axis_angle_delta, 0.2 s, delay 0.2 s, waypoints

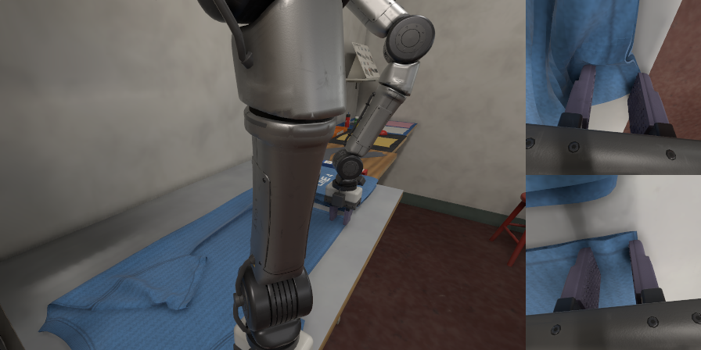R -154 -212 815, 0 0 -100, -100 0 0, 31. L -242 295 815, -1 0 -100, -100 0 1, 35. Base. Camera -372 499 1232, 54 -75 -37, -81 -58 0

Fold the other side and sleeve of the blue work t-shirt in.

right position: 0.0 -0.1 -0.2; rotation: -0.35 0.94 -0.03 0.2; gripper: 3.1
left position: 0.7 0.0 -0.2; rotation: 0.43 -0.09 0.90 0.1; gripper: 3.5
base: 0.0 0.0 0.0
